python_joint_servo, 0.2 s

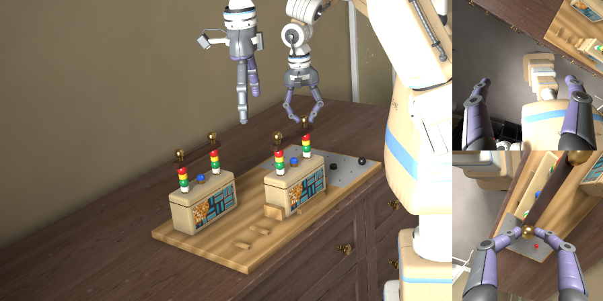R joints 131 49 -122 123 -76 22 163, 326 -328 252, -1 0 -100, 100 -5 -1, 19, tips 0 -18 146, 0 18 146. L joints 162 0 -145 83 -49 76 -104, 375 164 474, 0 0 -100, 0 -100 0, 126, tips 0 75 146, 0 -74 147. Torso joints 550. Base. Camera 158 1274 858, 22 -89 -39, -97 -19 -12
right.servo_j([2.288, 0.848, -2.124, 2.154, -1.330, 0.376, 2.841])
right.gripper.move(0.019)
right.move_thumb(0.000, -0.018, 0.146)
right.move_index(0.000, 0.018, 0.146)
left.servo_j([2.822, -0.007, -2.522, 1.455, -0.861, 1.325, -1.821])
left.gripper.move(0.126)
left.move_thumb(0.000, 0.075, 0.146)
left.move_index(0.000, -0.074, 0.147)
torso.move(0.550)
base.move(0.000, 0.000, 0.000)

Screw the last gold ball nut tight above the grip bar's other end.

right.servo_j([2.285, 0.846, -2.118, 2.154, -1.334, 0.378, 2.783])
right.gripper.move(0.021)
right.move_thumb(0.000, -0.020, 0.146)
right.move_index(0.000, 0.020, 0.146)
